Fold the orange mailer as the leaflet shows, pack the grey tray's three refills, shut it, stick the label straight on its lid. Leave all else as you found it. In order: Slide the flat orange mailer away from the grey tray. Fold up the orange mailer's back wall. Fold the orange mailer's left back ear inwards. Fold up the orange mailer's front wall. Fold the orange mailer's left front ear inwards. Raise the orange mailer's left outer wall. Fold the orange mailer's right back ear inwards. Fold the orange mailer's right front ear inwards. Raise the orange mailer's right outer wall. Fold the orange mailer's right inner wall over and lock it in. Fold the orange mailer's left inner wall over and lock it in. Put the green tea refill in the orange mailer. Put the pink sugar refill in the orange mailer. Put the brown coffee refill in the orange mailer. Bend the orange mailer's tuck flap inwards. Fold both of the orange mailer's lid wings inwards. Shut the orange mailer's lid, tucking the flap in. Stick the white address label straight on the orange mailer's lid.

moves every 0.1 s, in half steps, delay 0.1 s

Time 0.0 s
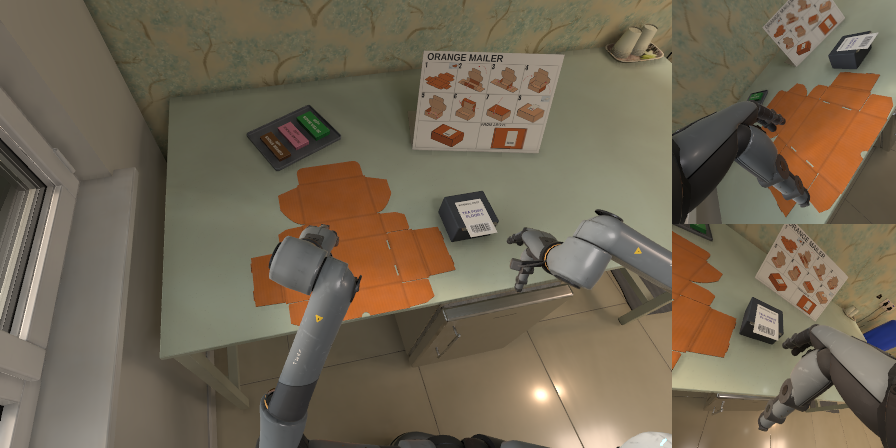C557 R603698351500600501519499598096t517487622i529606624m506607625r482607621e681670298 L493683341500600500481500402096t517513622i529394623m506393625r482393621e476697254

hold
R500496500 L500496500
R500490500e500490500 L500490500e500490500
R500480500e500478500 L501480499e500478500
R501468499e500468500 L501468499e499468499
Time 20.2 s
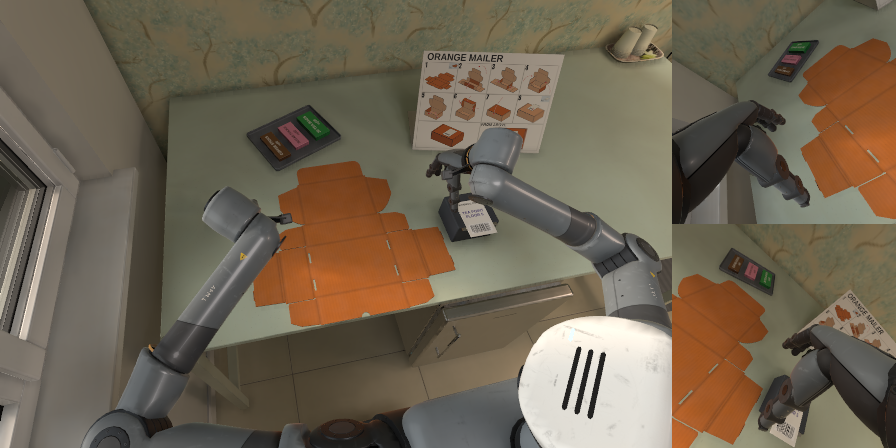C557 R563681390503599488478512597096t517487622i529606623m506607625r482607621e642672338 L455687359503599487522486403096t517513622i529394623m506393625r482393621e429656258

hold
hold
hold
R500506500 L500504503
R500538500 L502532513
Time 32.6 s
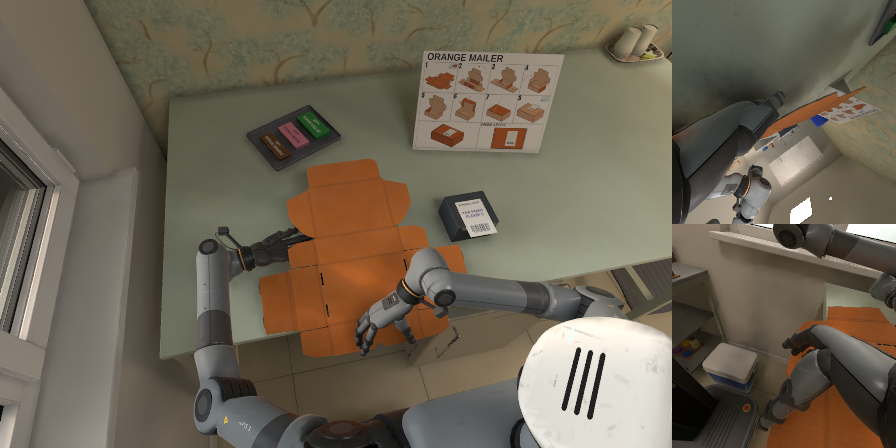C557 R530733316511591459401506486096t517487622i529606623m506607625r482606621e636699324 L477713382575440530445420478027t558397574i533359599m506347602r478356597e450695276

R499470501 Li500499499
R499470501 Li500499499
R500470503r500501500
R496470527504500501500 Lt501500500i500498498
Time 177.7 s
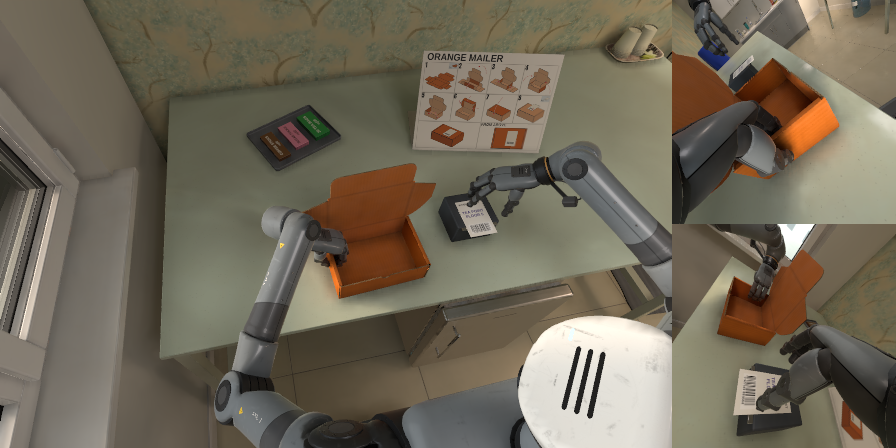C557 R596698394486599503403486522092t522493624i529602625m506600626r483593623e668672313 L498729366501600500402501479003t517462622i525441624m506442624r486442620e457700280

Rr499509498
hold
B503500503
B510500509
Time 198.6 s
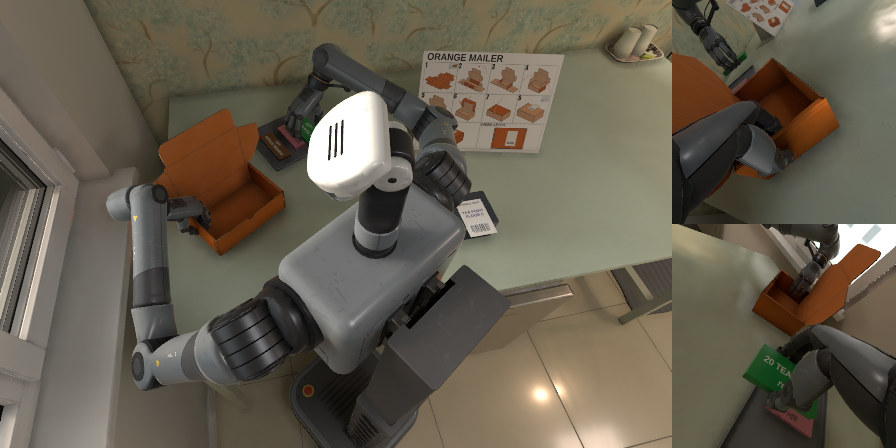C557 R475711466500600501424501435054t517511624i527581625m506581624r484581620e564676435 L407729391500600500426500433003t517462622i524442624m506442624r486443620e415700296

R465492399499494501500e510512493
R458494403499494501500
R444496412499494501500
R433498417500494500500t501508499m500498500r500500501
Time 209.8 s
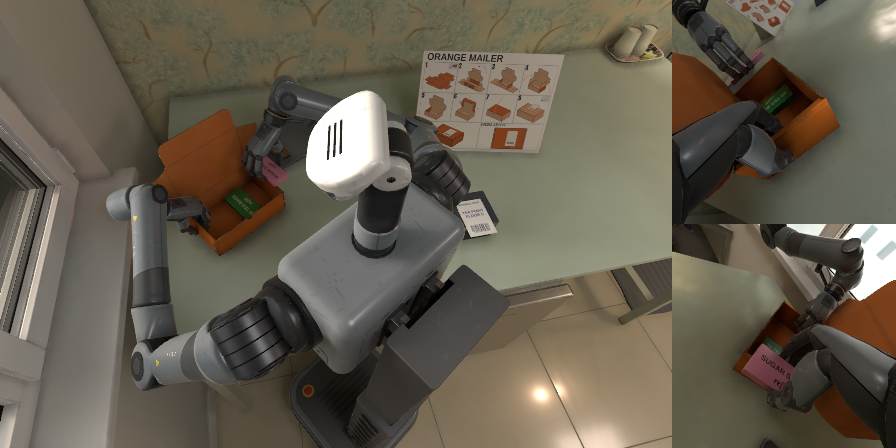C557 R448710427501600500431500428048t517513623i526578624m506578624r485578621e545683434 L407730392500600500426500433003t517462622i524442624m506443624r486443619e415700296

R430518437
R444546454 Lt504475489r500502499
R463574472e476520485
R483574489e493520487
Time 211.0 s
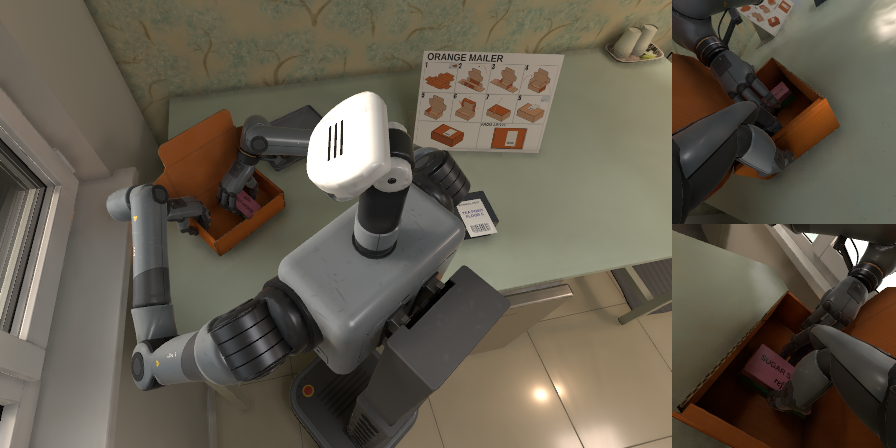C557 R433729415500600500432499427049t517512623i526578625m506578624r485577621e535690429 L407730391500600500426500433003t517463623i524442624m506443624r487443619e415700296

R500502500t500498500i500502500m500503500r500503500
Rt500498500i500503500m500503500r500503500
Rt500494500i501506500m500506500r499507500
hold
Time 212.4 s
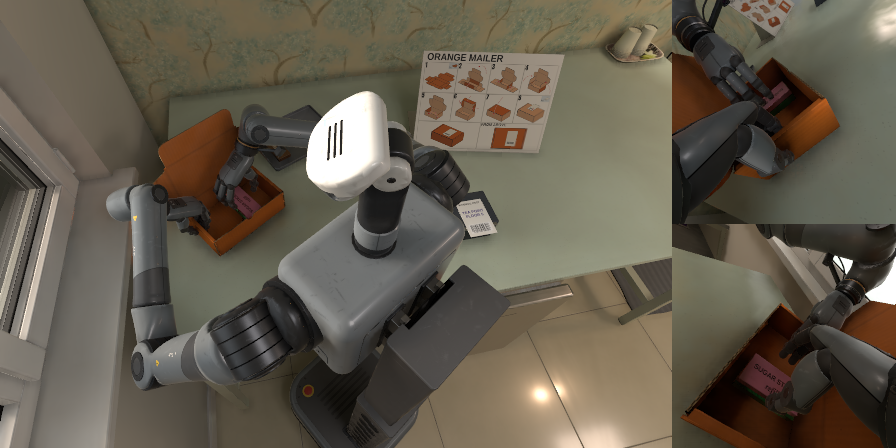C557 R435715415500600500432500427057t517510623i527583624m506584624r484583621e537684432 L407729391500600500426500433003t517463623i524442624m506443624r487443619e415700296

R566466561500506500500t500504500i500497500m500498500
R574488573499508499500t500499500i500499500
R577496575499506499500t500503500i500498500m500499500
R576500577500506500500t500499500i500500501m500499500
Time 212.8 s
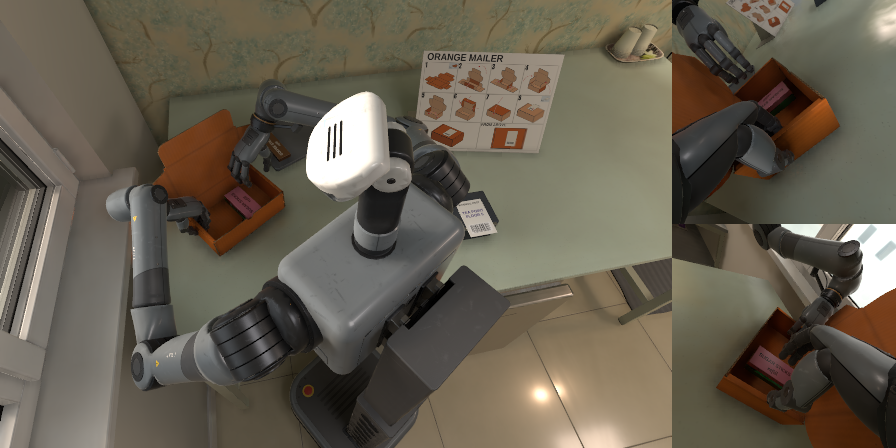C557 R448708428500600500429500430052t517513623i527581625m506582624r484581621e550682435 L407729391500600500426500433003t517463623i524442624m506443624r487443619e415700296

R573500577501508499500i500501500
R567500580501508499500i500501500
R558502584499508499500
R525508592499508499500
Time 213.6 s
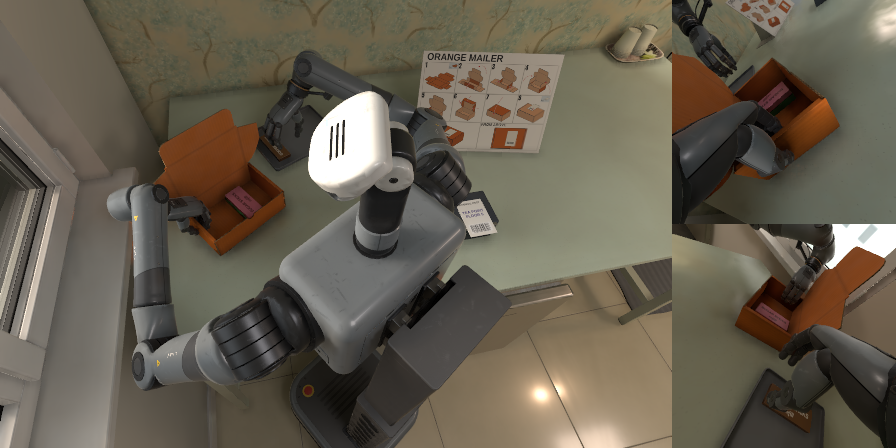C557 R460711465500600499421499438053t517513623i527581625m506582625r484581621e548677437 L407729392500600500426500433003t517463623i524442624m506443624r487443619e415700296

R446550564
R465536536
hold
hold
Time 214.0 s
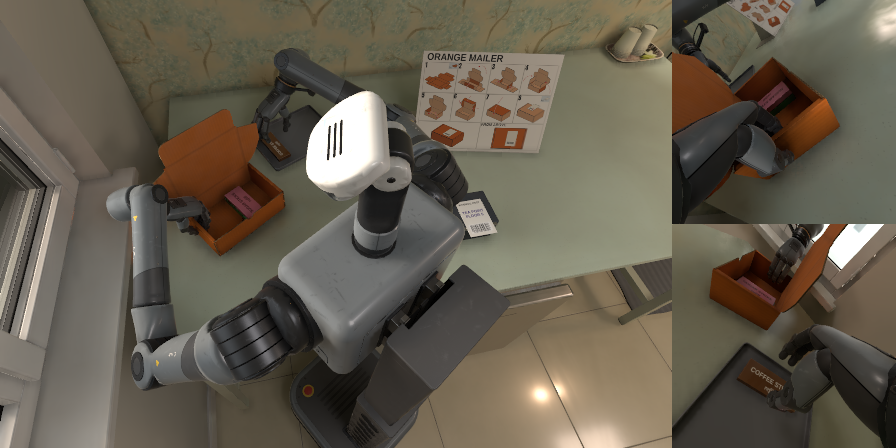C557 R451719476500600499420500440053t517513623i527581625m506582625r484581621e535675436 L406730392500600500426500433003t517463623i524442624m506443624r487443619e415700296

R501498499
R500500500501502501500
hold
hold
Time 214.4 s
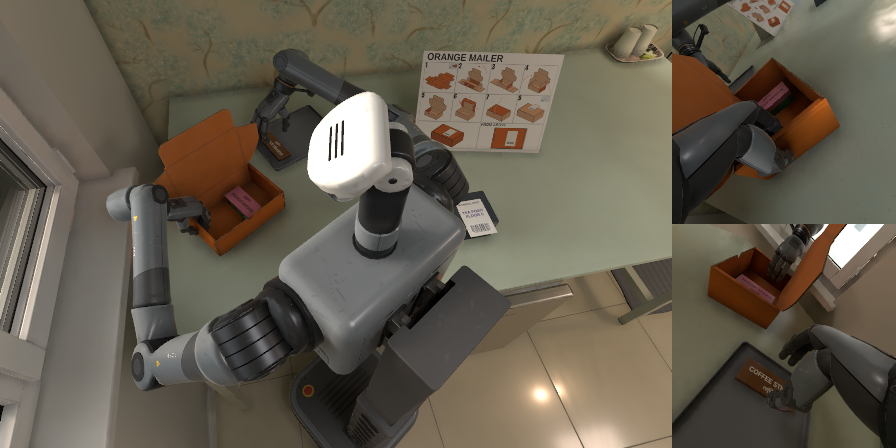C557 R451718476500600500420500441053t517513623i527581625m506582625r484581621e535675436 L407729391500600500426500433003t517463623i524442624m506443624r487443619e415700296

R500516500t500501500 Lt505474488i499519491
R500532500t500501500i500499500m500499500
R500542500t500500501
R497540500t500500501
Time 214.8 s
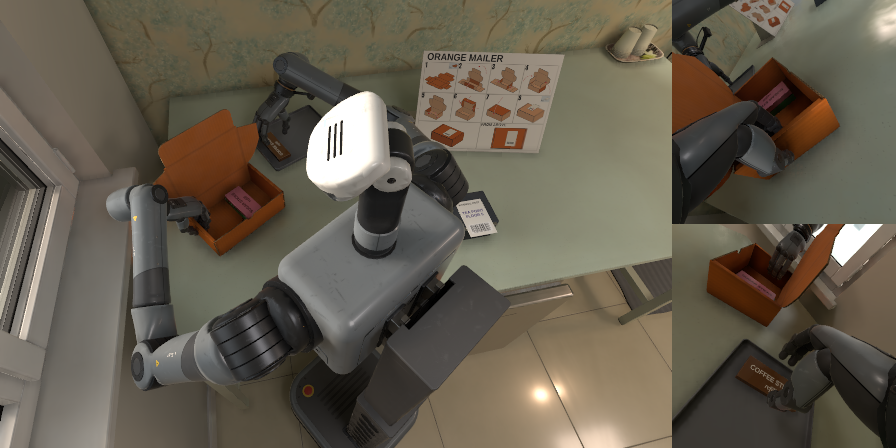C557 R451723477500600500419500441052t517513623i527581625m506581625r484581621e534677435 L407729391500600500426500433003t517463623i524442624m506443624r487443619e415700296

R499536499t500499500
R499528499
R501526499t500500499
R501524499
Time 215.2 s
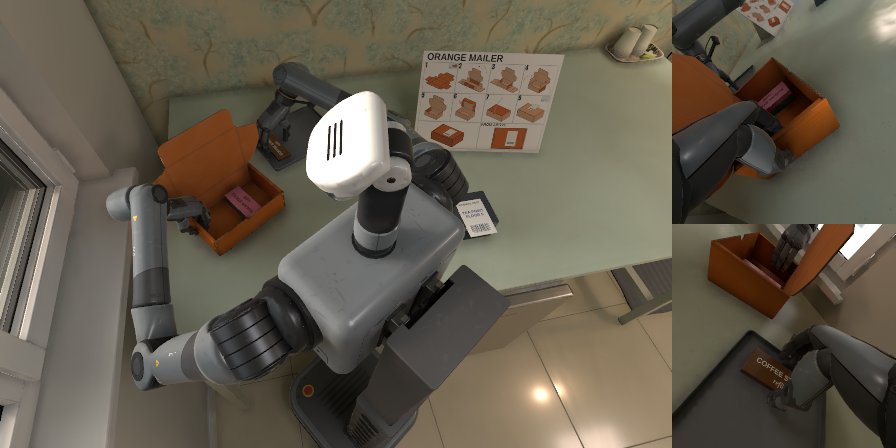C557 R450730476500600500419500441052t517512624i527581625m506581625r484581621e533679434 L407729391500600500426500433003t517463623i524442624m506443624r487443619e415700296

hold
R500504500
R501502501t500503500i500497500m500498500r500497500
Rt500505500i500495500m500495500r500495500
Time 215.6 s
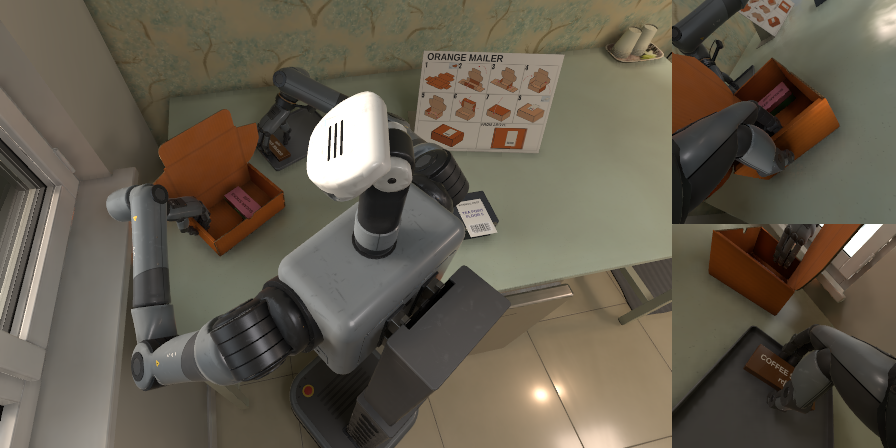C557 R450732476500600500419500441051t517513623i527580625m506581624r484581621e533679434 L407729391500600500426500433003t517463623i524442624m506443624r487443619e415700296

hold
Rt500505500i500495500m500495500r500495500
Ri500495500m500495500r500495500
Rt500499500i500495500m500501500
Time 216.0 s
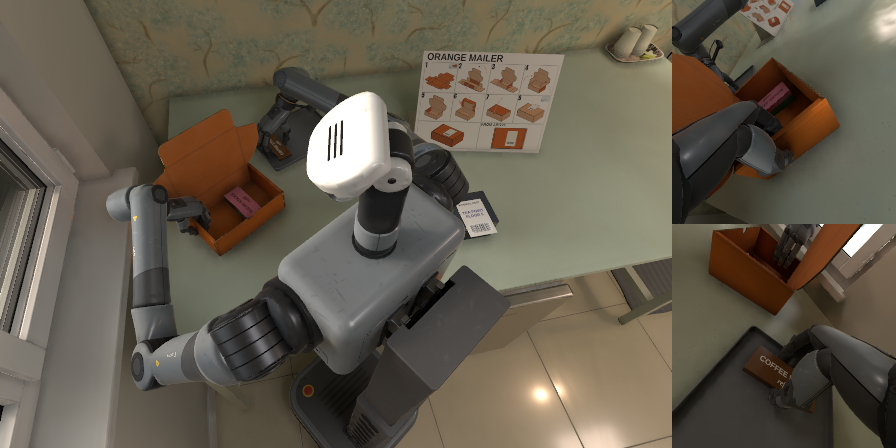C557 R450732476500600500419500441043t517516623i526576625m506575624r485575621e533679434 L407729391500600500426500433003t517463623i524442624m506443624r487443619e415700296

Rt500501500i500499500m500501500r500501500
Rt500506500i500498500m500499500r500500501
Rt500510499i500497499
Rr500499500
Rt501509499i500495499m500497499r500498499
Rr500497499
Rr500498499
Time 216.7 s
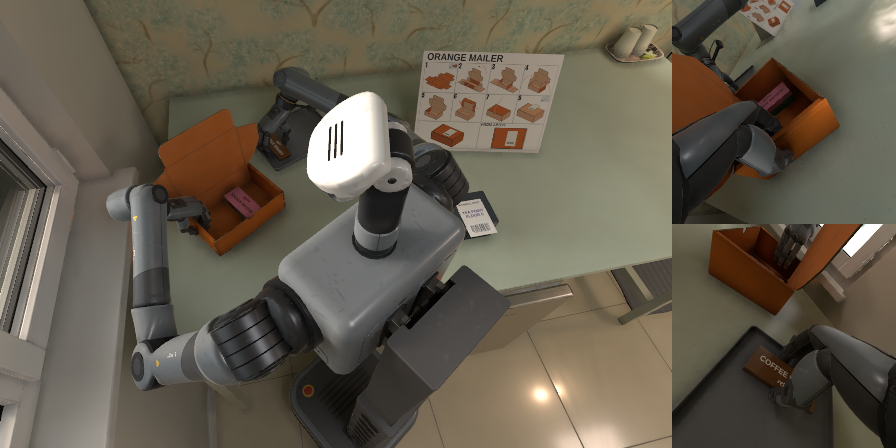C557 R451732476500600500419500441041t517517623i526575625m506575624r485574621e533679434 L407729391500600500426500433003t517463623i524442624m506443624r487443619e415700296

Rr500499500
hold
R500494500
R500482500
R497450497e510480513
R494426494
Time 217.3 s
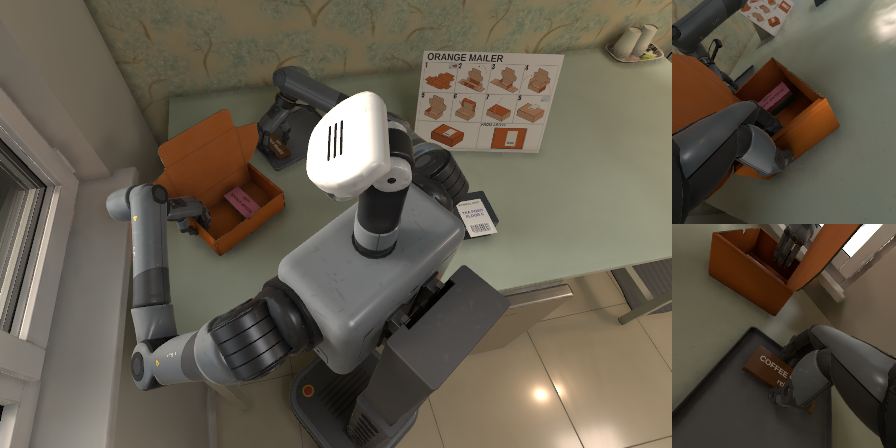C557 R450730476500600500419500441041t517517624i526575625m506575624r485575621e534678435 L407730392500600500426500433003t517463623i524442624m506443624r487443619e415700296

R494442494
hold
hold
hold
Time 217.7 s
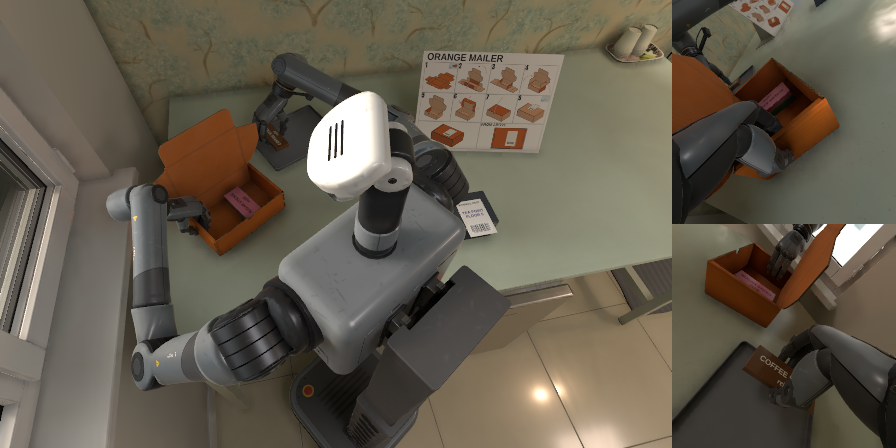C557 R450721475500600500419500441041t517517624i526575625m506575624r485575621e535675436 L407729391500600500426500433003t517463623i524442624m506443624r487443619e415700296

R522476474500496500500
R545454446500492500500
R556452426500492500500
R554462416500492500500
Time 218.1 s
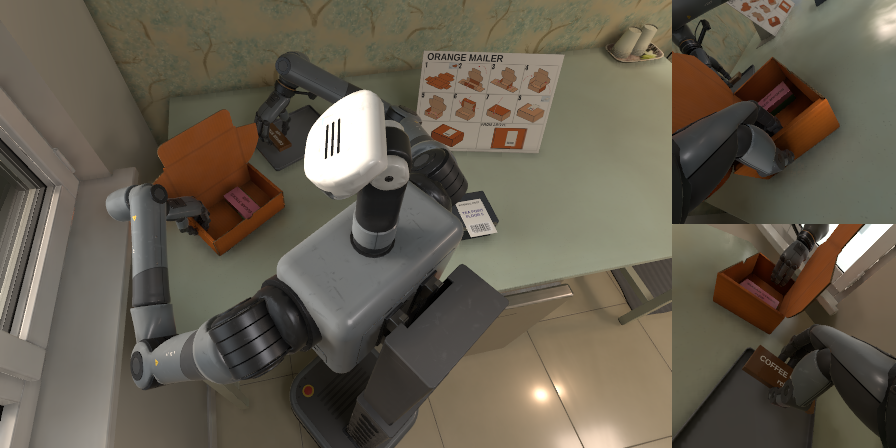C557 R455715469500600500422500438041t517517624i526575625m506575624r485575621e547677436 L406730392500600500426500433003t517463623i524442624m506443624r487443619e415700296

R547476412497492500500
R536484409497492500500
R507490409499492499500
R479494410499492499500
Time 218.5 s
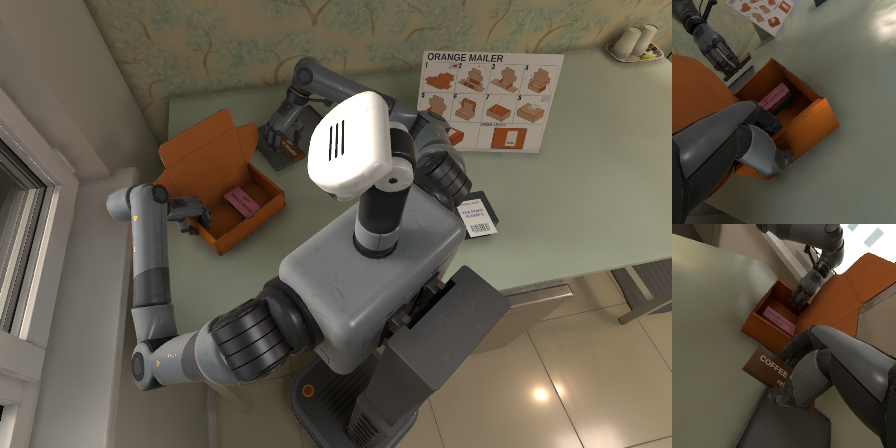C557 R464710450499600501425500434041t517517624i526575625m506575624r485574621e561680434 L407729392500600500426500433003t517463623i524442624m506443624r487443619e415700296

R451498416497490500500
R433500426499492501500e451506505
R426500430500492500500e438506504
R424500432500492500500e431508499
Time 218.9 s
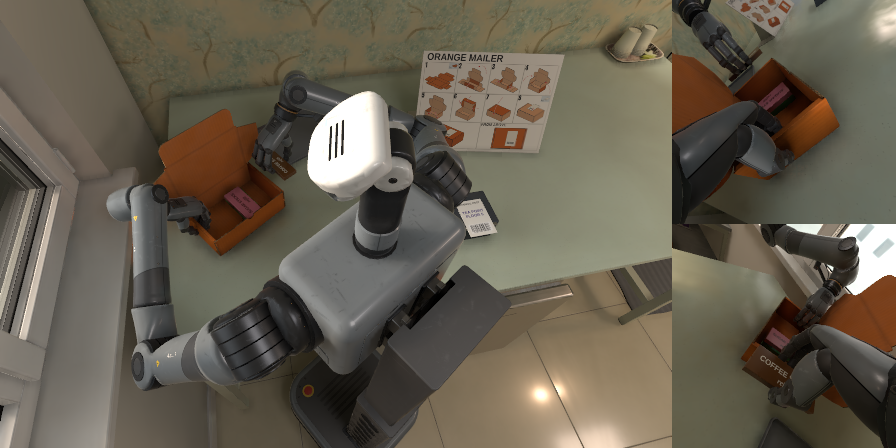C557 R454710433500600500429500429041t517517624i526575625m506575624r485575621e551682434 L407729391500600500426500433003t517463623i524442624m506443624r487443619e415700296

R426502433
R429510436
R437532447
R451554461
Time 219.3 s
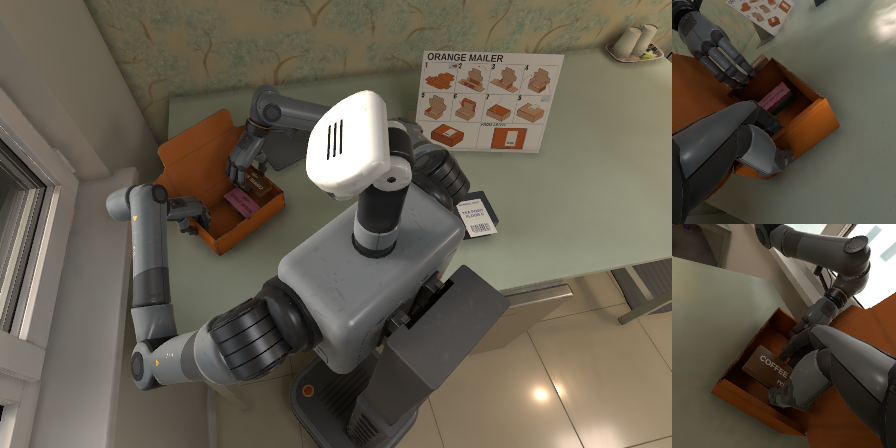C557 R438712419500600500431500427041t517517624i526575625m506575624r485575621e537684432 L407729391500600500426500433003t517463623i524442624m506443624r487443619e415700296

R473558479t499508499
R491550494
R501538501
R503526500
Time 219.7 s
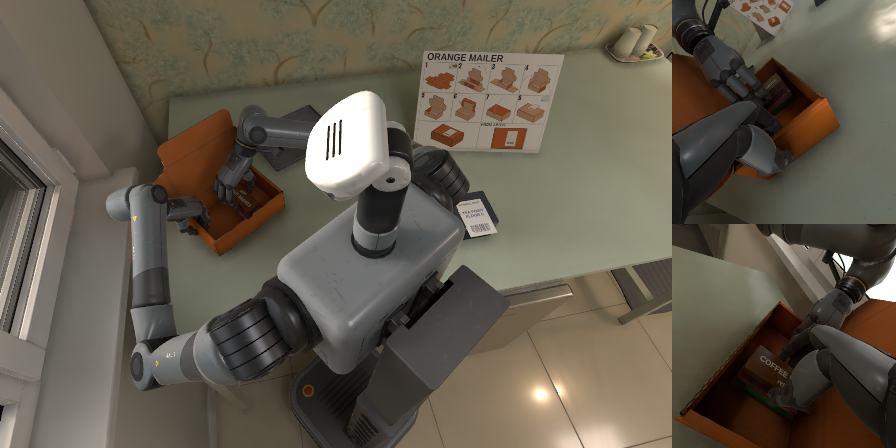C557 R433723415500600500431500427041t516517624i526575625m506575624r485575621e535688429 L407730391500600500426500433003t517463623i524442624m506443624r487443619e415700296

R501512499
R501506499t501506499i500497500m500498500
Rt500502500i500499500m500499500r500499500
Rt500499500i500501500m500501500r500501500
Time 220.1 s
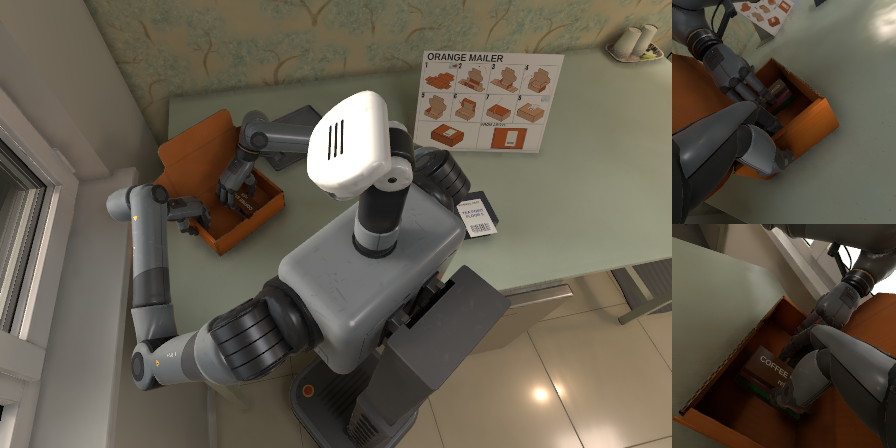C557 R433725415499600500431499427042t516516624i526575625m506575624r485575621e535689429 L407730391500600500426500433003t517463623i524442624m506443624r487443619e415700296

Rt500499500i500502500m500502500r500502500
Rt500498500i500502500m500503500r500503500
Rt500498500i500503500m500504501r500503500
Rt500496500i500505500m500507501r499506500
Rm500508501
Rt501498500m500509501
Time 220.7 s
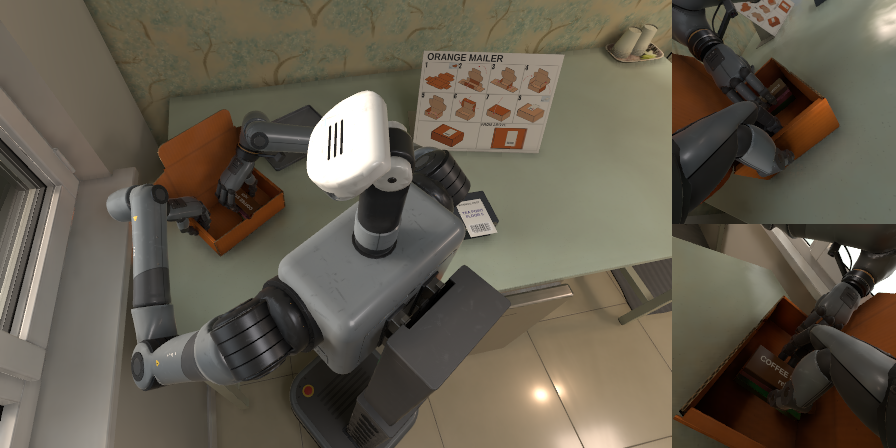C557 R433725415499600500431499427051t516512624i527580625m506579623r484581621e535689429 L407730391500600500426500433003t517463623i524442624m506443624r487443619e415700296

Rm500507502r500501500
hold
Rm500499500
R500494500i500501500m500497499 Lt504474488r499501500
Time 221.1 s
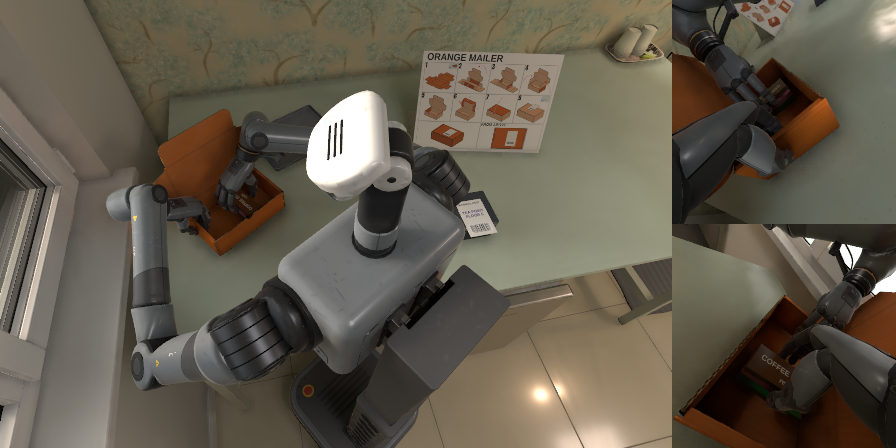C557 R433726415500600500431499427055t517512624i527581625m506585625r484582621e535689429 L407729391500600500426500433003t517463623i524442624m506443624r487443619e415700296

R501466499
R507434498t500503500i500497500m500498500r500497500
R518416504496504507500t500505500i500495500m500495500r500495500
R528416514489510514500
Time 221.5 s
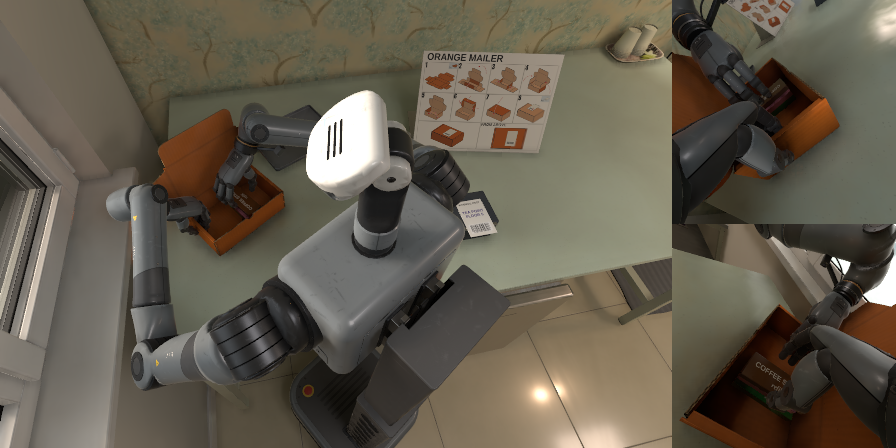C557 R434714415498600499430497428050t517514624i526579625m506581624r484580621e537686431 L406730391500600500426500433003t517462623i524442624m506443624r486443620e415700296

R546430531483512517500t500501500i500499500m500499500
R559442543485510519500t500505500i500497500m500499500
R563452553485510519500t500501500i500499500m500498500
R560456556483512517500t500502500i500498500m500499500
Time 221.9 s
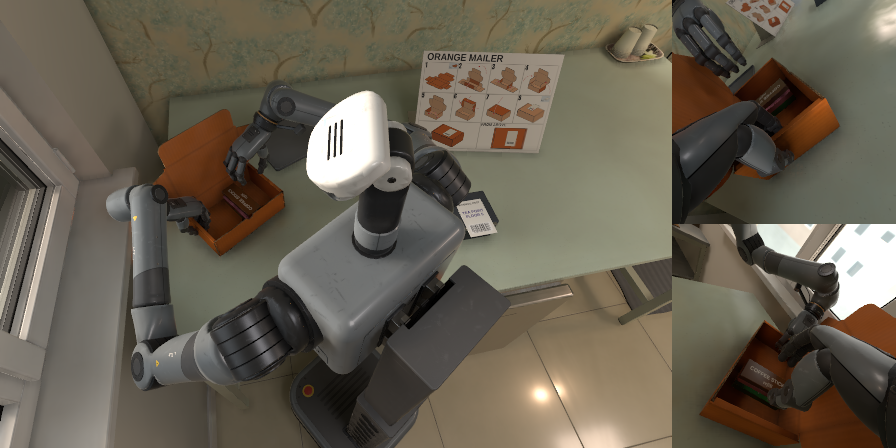C557 R445701423483598488426480435043t517518624i526576625m506578624r485577621e552686432 L407729391500600500426500433003t517463623i524442624m506443624r486443620e415700296

R554458562483512517500t500499500i500501500m500499500
R546460567486512517500
R539462574486512517500
R533462577485510519500
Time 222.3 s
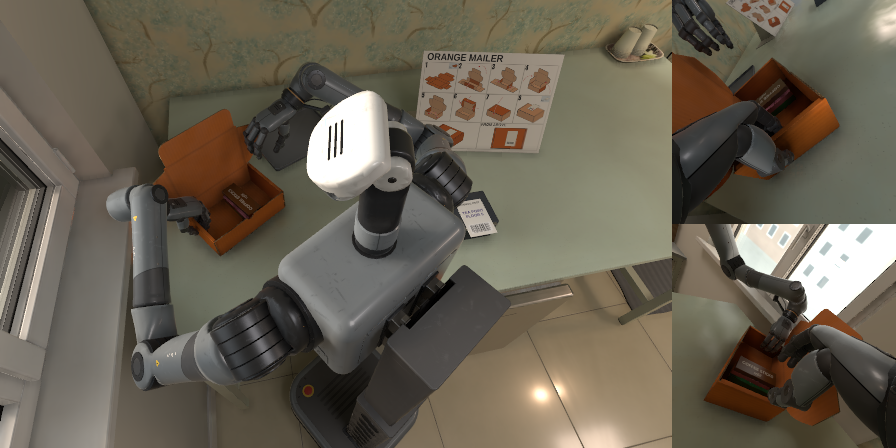C557 R455692437469593480425463445044t517517624i526577625m506577624r485577621e563686430 L407729391500600500426500433003t517463623i524442624m506443624r486443620e415700296

R531464580485512519500
R528466575487510516500
R519478546492506509500
R506492514497502503500
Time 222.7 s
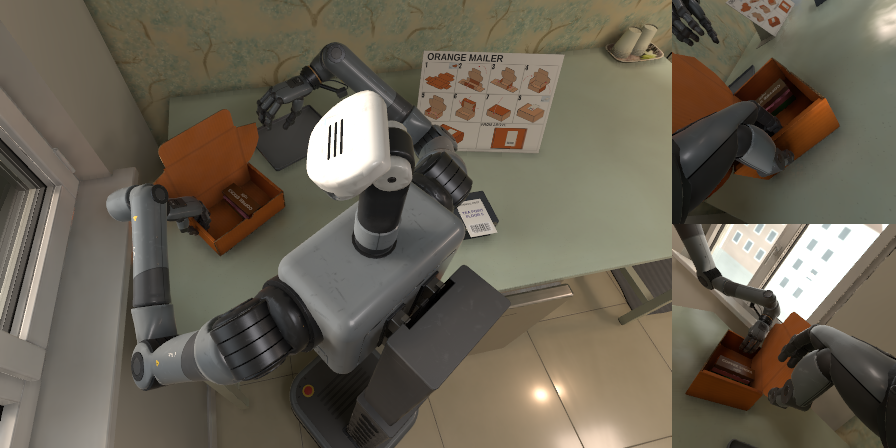C557 R460685451458587474427450454044t517517624i526577625m506577624r485577621e564686430 L407729392500600500426500433003t517463623i524442624m506443624r486443620e415700296

hold
hold
hold
hold
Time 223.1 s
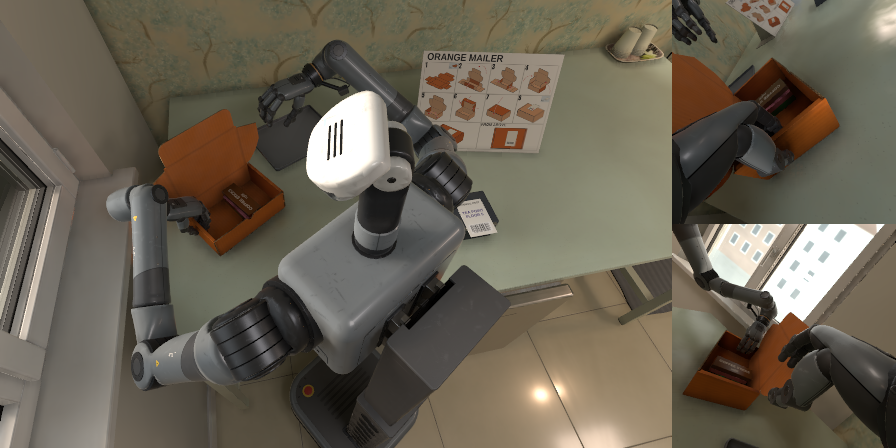C557 R460685451457587474427450454044t517517624i526577625m506577624r485577621e564687430 L407729391500600500426500433003t517462623i524442624m506443624r486443620e415700296

B498500499
B491500495
B480500491
B469500488
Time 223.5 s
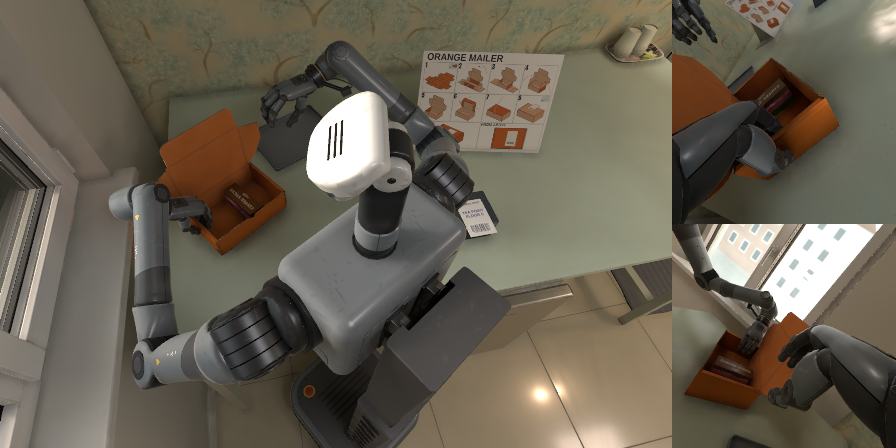C557 R465685451457587475425450457044t517517624i526577625m506577624r485577621e570686425 L410730393500600500424500435003t517463623i524442624m506443624r487443619e417700296

B460500489
Lt503474488r500501500 B451500485
B444500481
B438500477
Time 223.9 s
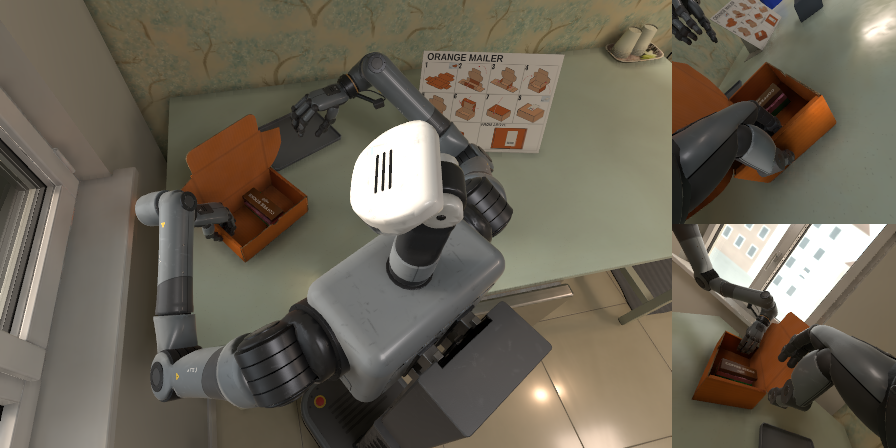C557 R488685438455587478422450461044t517517624i526577625m506577624r485577621e590687407 L430730384500600500420500440003t518463623i525442624m506443624r487444619e429700288

R503498497 B435500473
L504496499500502500500 B433500470
R504498499 B432500468
B433500467
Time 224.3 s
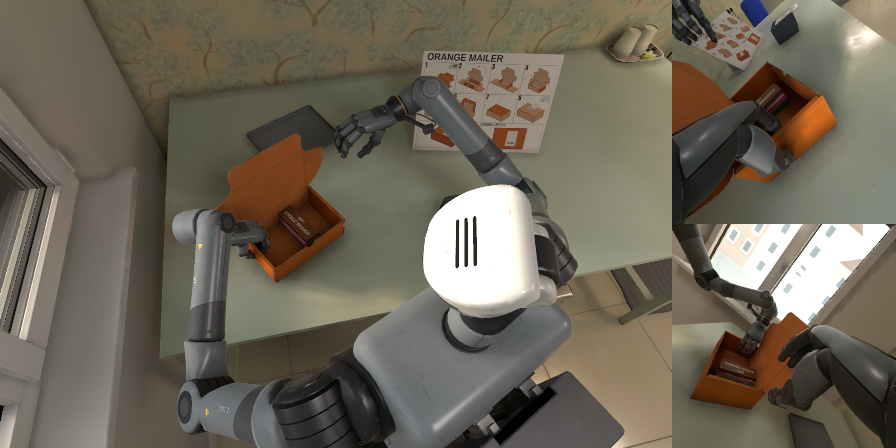C557 R518685418453587482419450468044t517517624i526577625m506577624r485577621e616687378 L455729369500600500415500447003t518463623i525442624m506443624r487444619e445700274

B437501467
B441500469
B448500473
L497502503 B455500477
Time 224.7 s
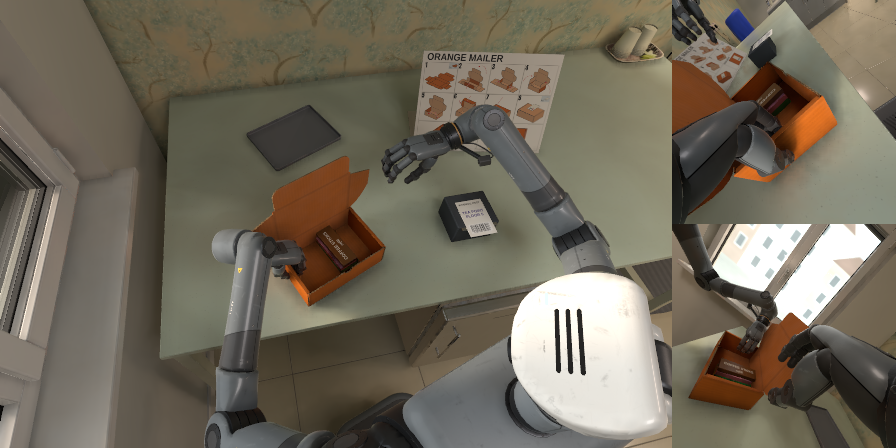C557 R543684398452587486417450475044t517517624i526577625m506577624r485577621e637687350 L476729355500600500411499455003t517463623i525442624m506443624r487444619e458700261

B464500479
B474500485
R496502504 L497502503 B485499492
R494504506 Lm500506497r500502500
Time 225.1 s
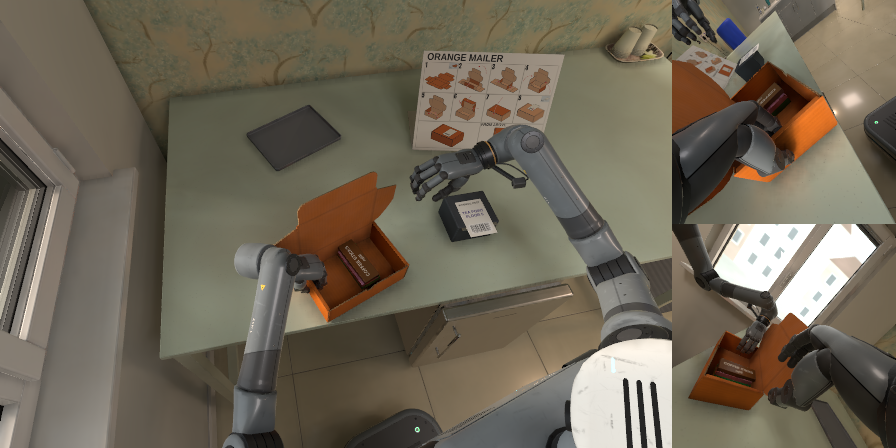C557 R555684388451587488416450479044t517517624i526577625m506577624r485577621e647687336 L486729348499600500409500459003t517463623i525442624m506443624r487444619e464700255

hold
L496502504
hold
Lr500503499
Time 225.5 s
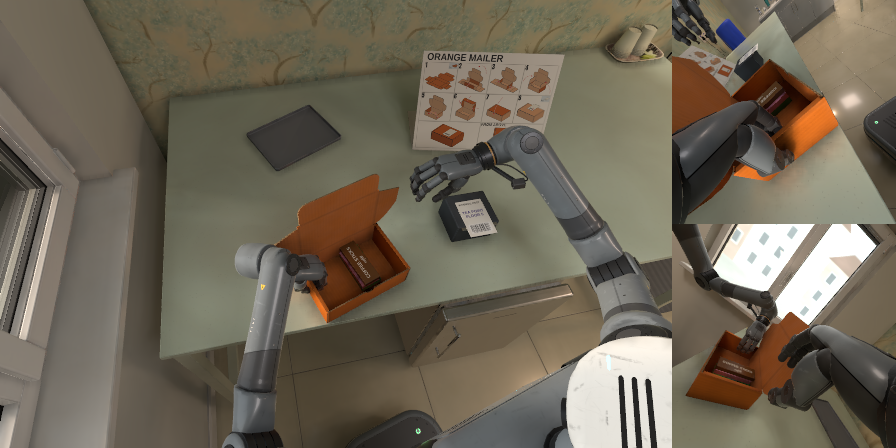C557 R554685389452587488416450479044t517517624i526577625m506577624r485577621e647687336 L485730349500600499409500459003t517463623i525442624m506443624r487444620e464700255

hold
hold
hold
L482500507500502500500 B500500500
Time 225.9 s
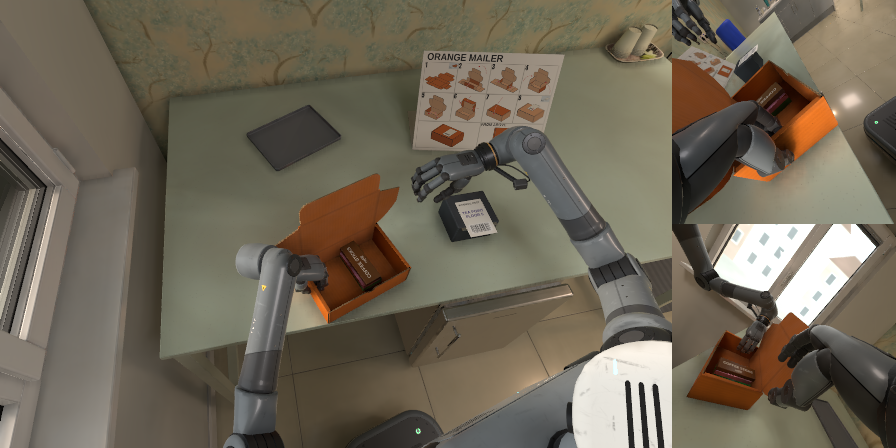C557 R555685389451587488416450479044t517517624i526577625m506577624r485577621e647687336 L486729348500600500409500459003t517463623i525442624m506443624r487445620e464700255

L468498513
L452498518500504500500
L444498520500504500500
L439498522500504500500
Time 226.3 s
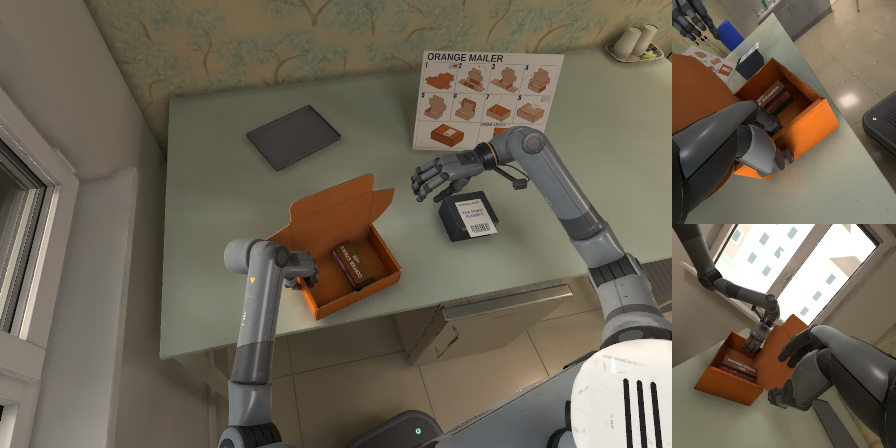C557 R555685389451587488416450479044t517517624i526577625m506577624r485577621e647687336 L476729352500600500408500462004t517463623i524442624m506443624r487444620e462697260

L441500523i499518492r500505498
L449500520500502500500
L461498515500502500500
L479498507
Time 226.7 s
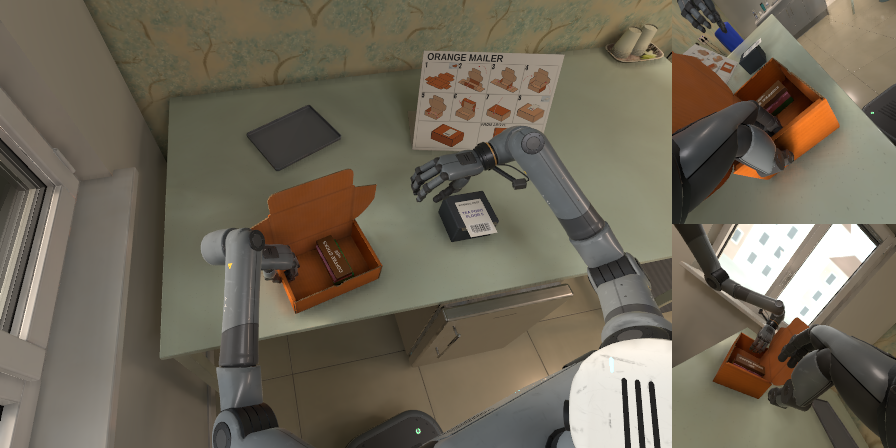C557 R554685389451587488416450479044t517517624i526577625m506577624r485577621e647687336 L465730356500600500407500464004t517463623i524442624m506443624r487444620e461692265

hold
hold
hold
hold
hold
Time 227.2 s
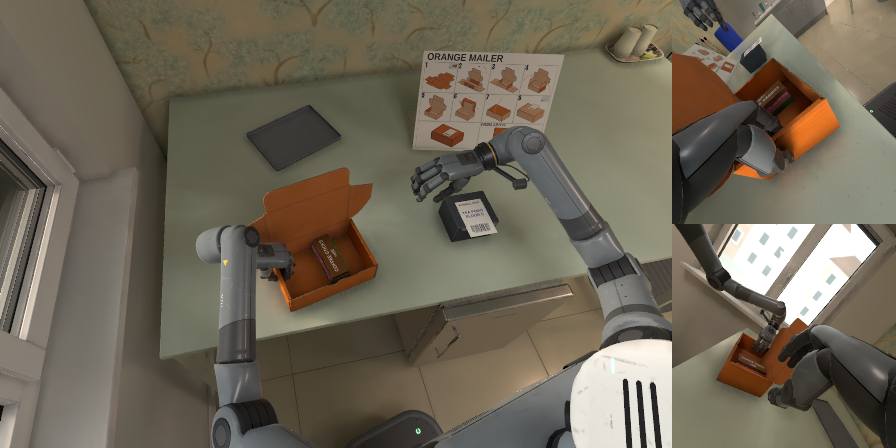C557 R554685389451587488416450479044t517517624i526577625m506577624r485577621e647687336 L464729356499600500407499464004t517463623i524442624m506443624r487444620e461691266

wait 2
Lt502486495i499509496m500503498r500503499
Lt500501500i500501500m500501500r500501500
Li500499500m500499500r500499500
Lt500501500i500498500m500498500r500498500
Lt500501500i500498500m500497500r500497500
Lt500502500i500497500m500497500r500497500
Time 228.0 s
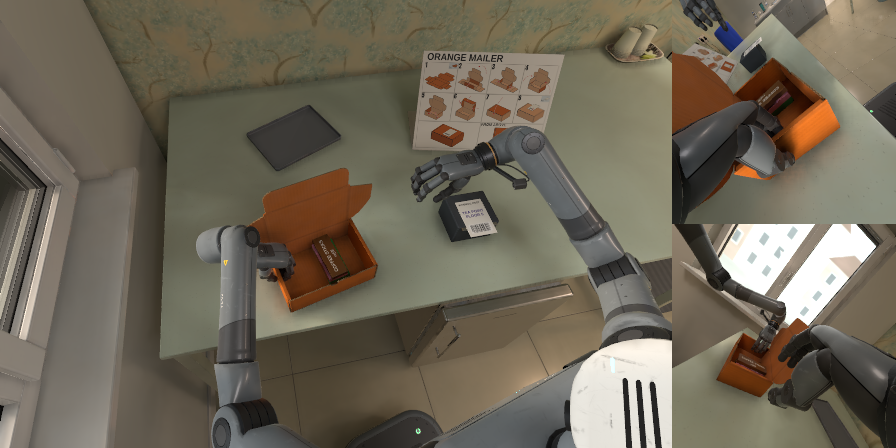C557 R554685389451587488416450479044t517517624i526577625m506577624r485577621e647687336 L464729356499600500407499464009t517465623i525440624m506441624r486442620e461691266

Lt500510500i501491500m500492500r499490500
Lt500511500i501490500m500491500r499490500
Li501493500m500492500r499491500
hold
